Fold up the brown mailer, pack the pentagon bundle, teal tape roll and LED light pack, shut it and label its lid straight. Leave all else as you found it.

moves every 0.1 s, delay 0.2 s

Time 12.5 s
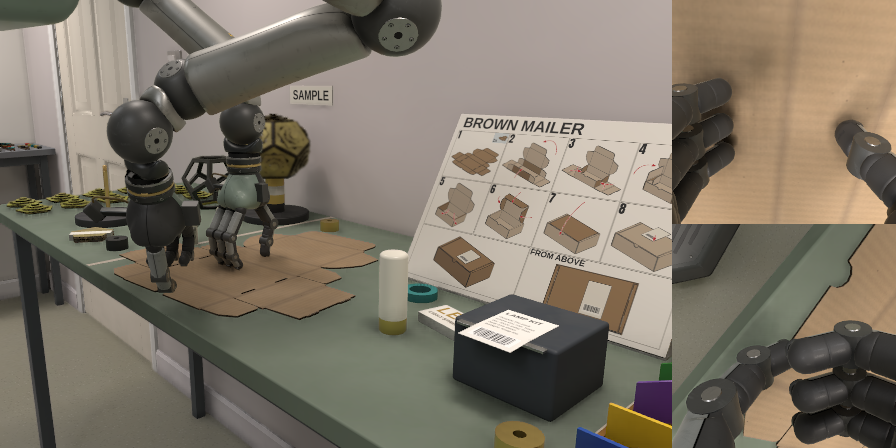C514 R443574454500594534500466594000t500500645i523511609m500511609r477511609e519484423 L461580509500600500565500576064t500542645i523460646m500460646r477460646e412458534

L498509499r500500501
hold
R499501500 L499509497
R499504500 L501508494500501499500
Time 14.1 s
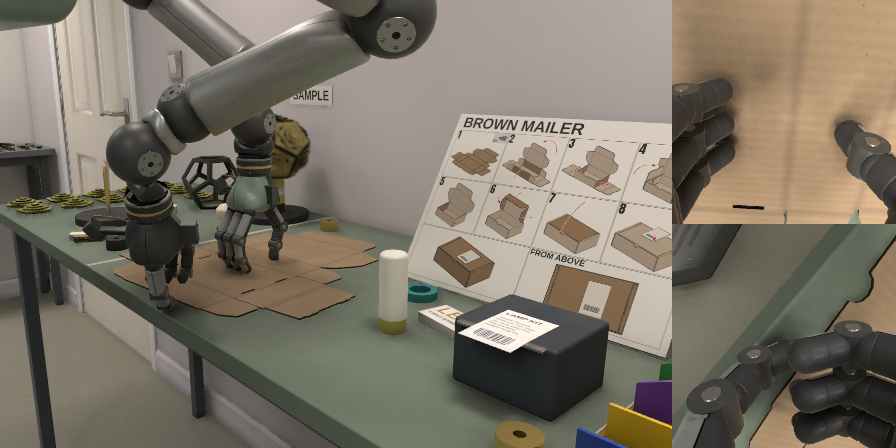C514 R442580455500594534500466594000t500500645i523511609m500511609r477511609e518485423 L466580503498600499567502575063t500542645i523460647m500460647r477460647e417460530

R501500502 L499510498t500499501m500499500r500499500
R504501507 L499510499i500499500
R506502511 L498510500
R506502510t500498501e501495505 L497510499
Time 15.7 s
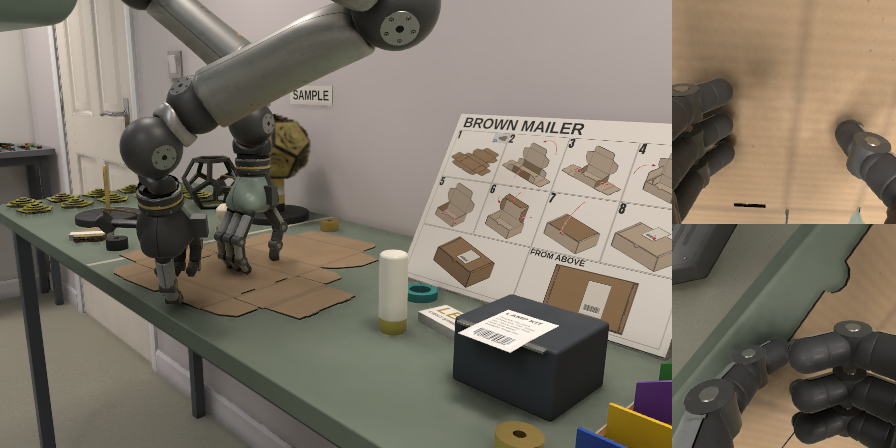C514 R444579459499594534500466594000t500496647i523511609m500511609r477511609e519483424 L466580502500600499566501575065t500543645i523461646m500460646r477460646e417460530

R505499504t500507496
R506497505t500508496
R506494506 Lt500497499
R505493506t500510495 Li500496501
R505491506
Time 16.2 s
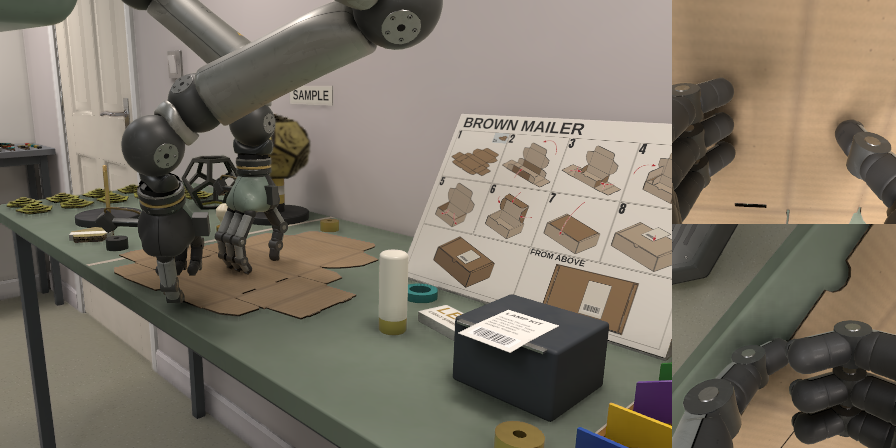C514 R445578459499594533500467594000t500496647i523511609m500511609r477511609e519482424 L466580502499600499566501575064t500542645i523461647m500460647r477461647e417460530

R505490507t500511494 L496510498i500495501r500498501
R506490508t500512493 Lt500499500m500499501
R507490509t500513493e502491505 Li500494501
R508490511t500514492 Li500493501m500498501r500497500
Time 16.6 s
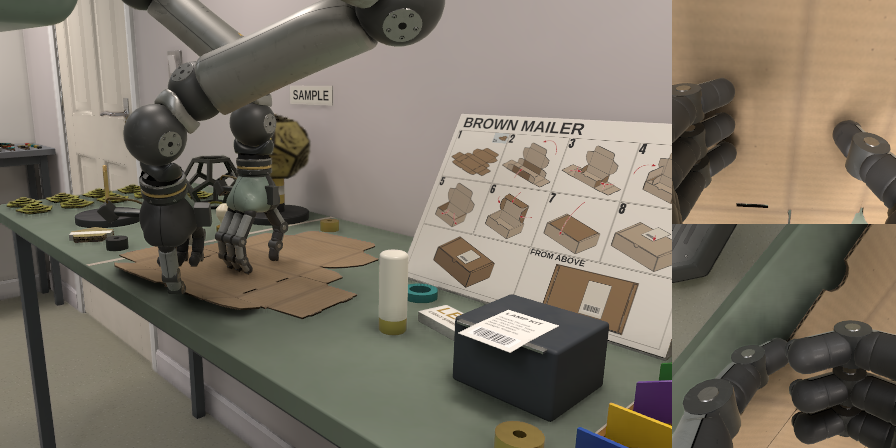C514 R445575459499594533500467594000t500495647i523511609m500511609r477511609e520482424 L466580502499600499566501575062t500541644i523462646m500461647r477461647e417460530

R504492507t500504498 Lt500500501m500497501r500496500
R502493504t500496502 L497510499i500493501
R499496499t500494504 L497510500i500493501r500496500
R492502492t500495503 L498510500t500502501i500493501m500498501
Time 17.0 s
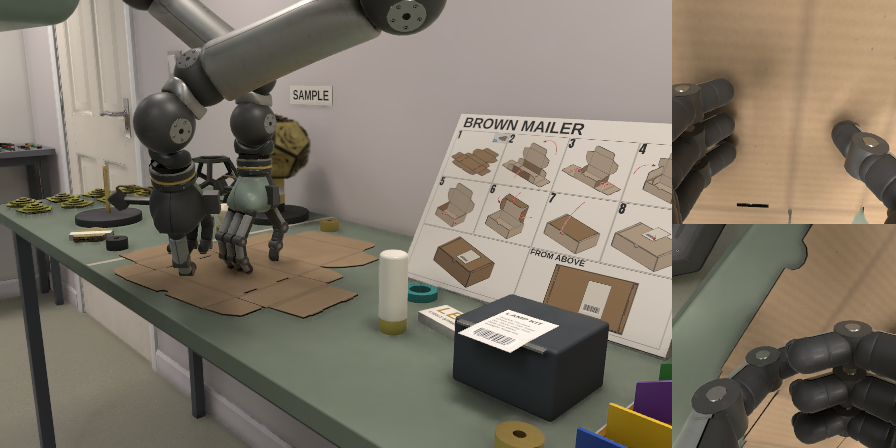C514 R448571463500594534500466594000t500506641i523511609m500511609r477511609e521478425 L466580502499600499566501575061t500540644i523461646m500461646r477461646e417460530

R488509487t500497502 L498510501t500503501m500498501r500497501
R488514487t500498501 Lt500504501
R490517489e495510499 Lt500505501
R495518494 Lt500506501
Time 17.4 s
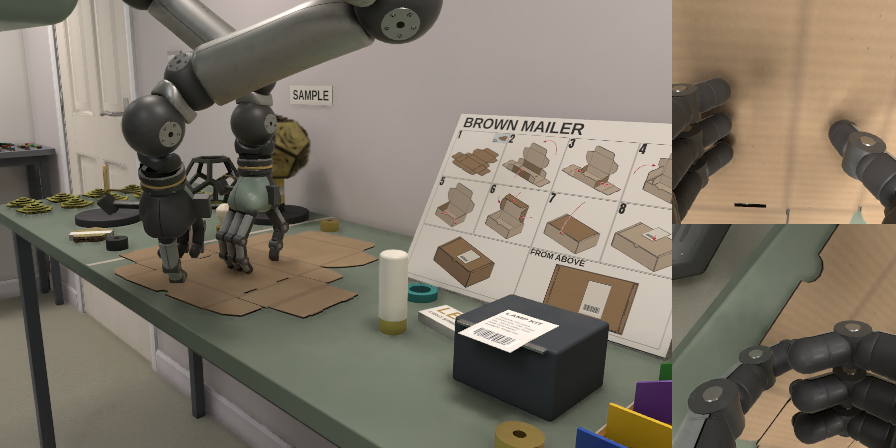C514 R445573459500594534500466594000t500501644i523511609m500511609r477511609e520481425 L467580503499600499566501575061t500538645i523459646m500459647r477459647e417460530

R499515498 Lt500507501m500500501
R500507500 Lt500508501
Lr500499501
Lt500509501
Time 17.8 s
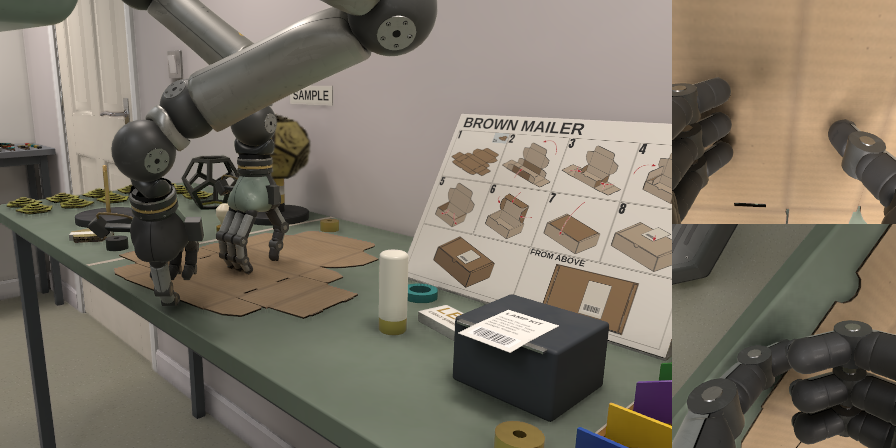C514 R443580457500594534500466594000t500501645i523511609m500511609r477511609e518484425 L467580503499600499566501575061t500538645i523459646m500459647r477459647e417460530

Lt500510501m500501501
R497500503 L497511500i500495501r500499500
R489500508500499500500 L498512500501499500500t500510500
R485500510 L498513501501498500500
R492502508 Lt500510500r500499500
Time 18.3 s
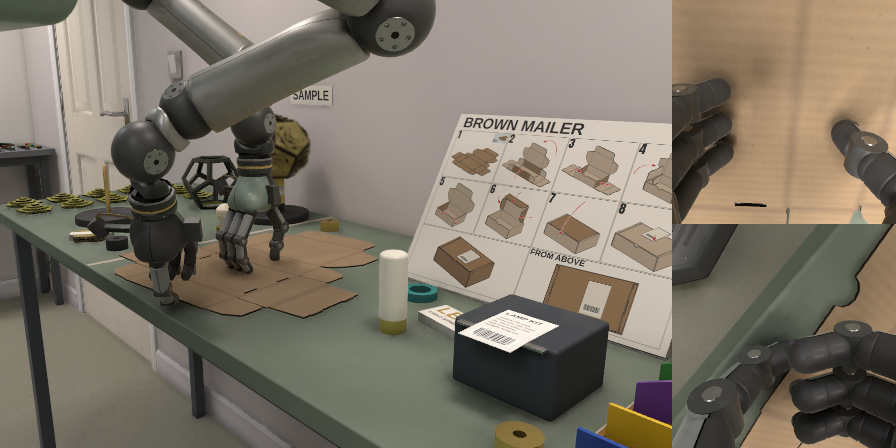C514 R442580458500594534500466594000t500501645i523511609m500511609r477511609e518484425 L467580503500600499566501575063t500540645i523459647m500459647r477459647e417460530

R501503506e499497505 Lr500500501
R505502505 L498513500i500496501
R506502507 Lm500502500r500501500
R507502507t500498501 L497513499t500502500i500499500
